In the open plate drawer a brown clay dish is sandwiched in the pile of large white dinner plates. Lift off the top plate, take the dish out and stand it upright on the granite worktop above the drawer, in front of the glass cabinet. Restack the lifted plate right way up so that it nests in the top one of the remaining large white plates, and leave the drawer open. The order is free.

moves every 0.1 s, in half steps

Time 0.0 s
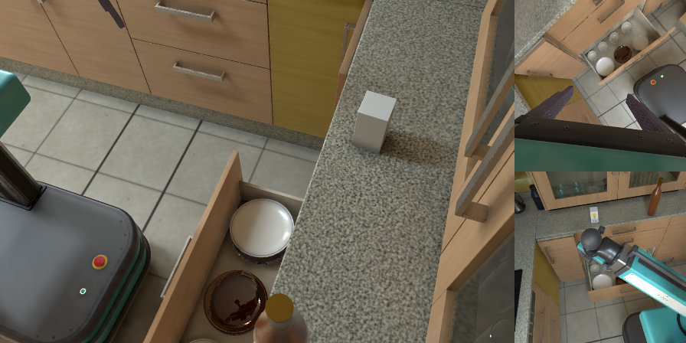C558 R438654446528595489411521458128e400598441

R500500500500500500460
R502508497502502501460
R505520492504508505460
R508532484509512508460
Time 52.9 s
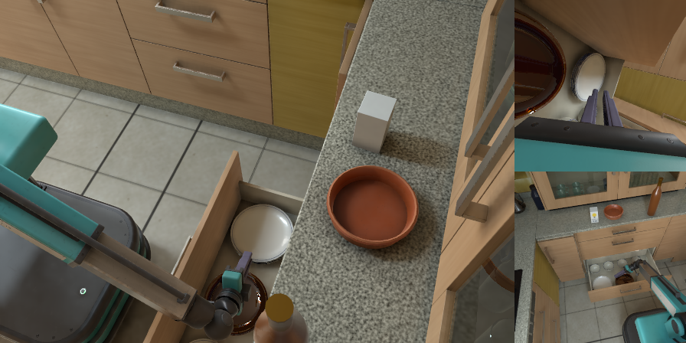C558 R474827381522550584506414550013e440777331

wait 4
R498502499
hold
hold
hold
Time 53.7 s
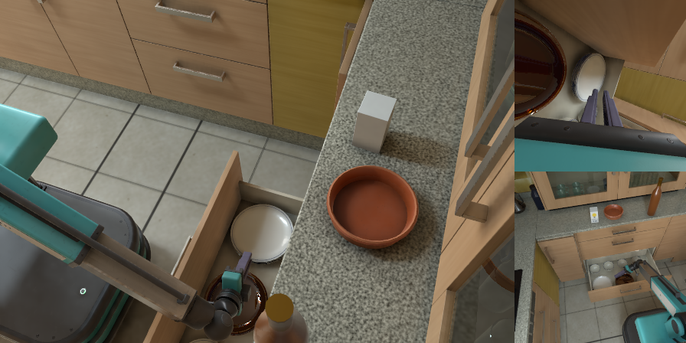C558 R474827380522550584506414550013e440778330

R497482501497502501540
R496462502493506503540
R494442501488508507540
R493428500487510508540
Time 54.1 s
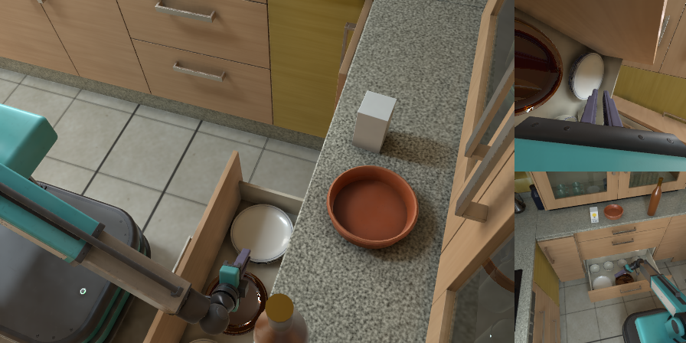C558 R473820381524554580509416554019e438768333

R490416501485512509540
R489408502483514511540
R490414501485514509540
R491424499487512508540
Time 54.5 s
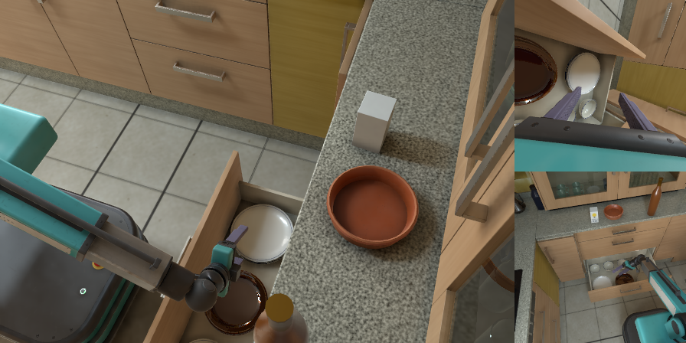C558 R471804381526564572520423561091e432744340

R493438500490510508528
R494454501492508505500
R497476501496504502500
R500490500
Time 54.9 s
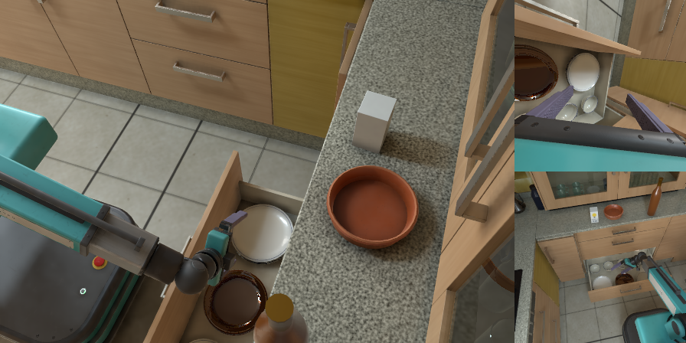C558 R470792381528571565528429565128e429732344

hold
hold
hold
hold
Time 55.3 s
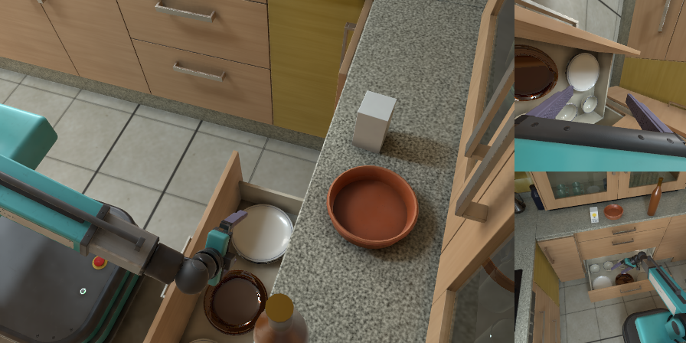C558 R470791381528571565528429565128e429732343

hold
hold
hold
hold
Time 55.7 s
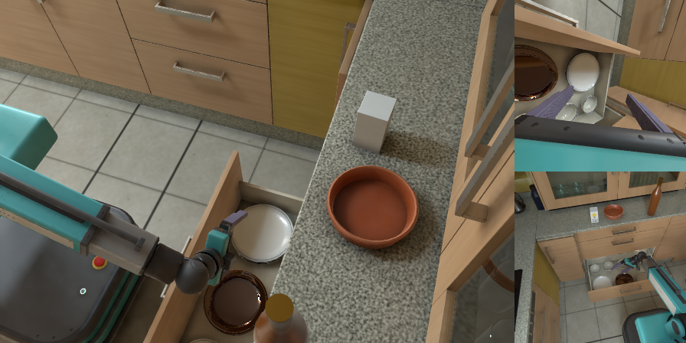C558 R470791381528571565528429565128e429732343

done
